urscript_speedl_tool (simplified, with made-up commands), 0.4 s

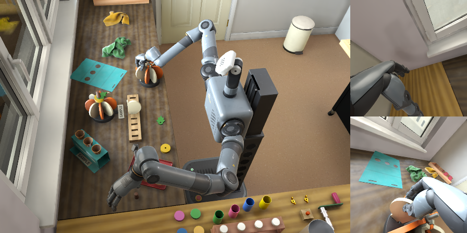R -192 1393 1510, -8 100 -1, -61 -5 79, 4, tips 17 37 123, 25 58 124, 6 56 124, -14 42 57. L -167 1116 494, 0 100 0, 83 0 56, 96, tips 17 13 122, 29 -106 123, 6 -107 125, -18 -107 121. Base. Camera 1541, 2 78 62, 100 -3 0

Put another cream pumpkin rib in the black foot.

right: speedl(in_tool([-0.002, 0.005, -0.006, 0.00, 0.00, 0.00]), a=5)
right: rq_move(255)
right: set_thumb([0.000, 0.000, 0.000])
right: set_index([0.000, 0.000, 0.000])
right: set_middle([0.000, 0.000, 0.000])
right: set_ring([0.000, 0.000, 0.000])
left: speedl(in_tool([0.000, 0.000, 0.000, 0.00, 0.00, 0.00]), a=5)
left: rq_move(0)
left: set_thumb([0.000, 0.000, 0.000])
left: set_index([0.000, 0.000, 0.000])
left: set_middle([0.000, 0.000, 0.000])
left: set_ring([0.000, 0.000, 0.000])
set_base([0.000, 0.000, 0.000])
